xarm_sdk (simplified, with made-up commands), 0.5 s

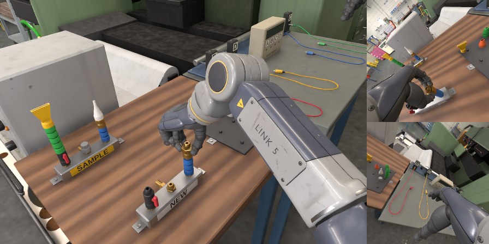R 494 -131 1160, 0 0 -100, 100 0 0, 96, tips 15 -12 123, 21 106 124, 4 106 125, -13 107 122, -28 104 102. L 530 424 996, 1 -1 -100, -96 -29 -1, 16, tips 15 -29 124, 24 -60 125, 7 -60 125, -10 -43 56, -22 -42 51. Base. Camera 181 642 1369, 68 -42 -60, -56 -83 -5
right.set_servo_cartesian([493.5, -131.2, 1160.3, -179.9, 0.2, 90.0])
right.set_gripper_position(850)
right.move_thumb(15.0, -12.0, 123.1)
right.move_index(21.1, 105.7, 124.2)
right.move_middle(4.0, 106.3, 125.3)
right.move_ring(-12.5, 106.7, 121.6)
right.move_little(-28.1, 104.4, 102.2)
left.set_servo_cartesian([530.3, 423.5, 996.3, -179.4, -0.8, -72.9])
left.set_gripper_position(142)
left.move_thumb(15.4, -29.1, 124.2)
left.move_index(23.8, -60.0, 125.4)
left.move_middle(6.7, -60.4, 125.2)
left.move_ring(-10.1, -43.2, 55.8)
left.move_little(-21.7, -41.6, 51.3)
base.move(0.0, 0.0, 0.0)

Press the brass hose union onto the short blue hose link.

right.set_servo_cartesian([492.8, -131.8, 1160.6, -179.8, 0.2, 90.0])
left.set_servo_cartesian([530.1, 423.2, 971.2, -179.4, -0.7, -72.9])
left.set_gripper_position(7)
left.move_thumb(17.4, -53.7, 115.6)
left.move_index(21.6, -48.6, 121.2)
left.move_middle(5.4, -48.6, 120.1)
left.move_ring(-10.4, -42.7, 55.9)
left.move_little(-21.3, -41.6, 51.2)
base.move(0.1, 0.0, 0.0)
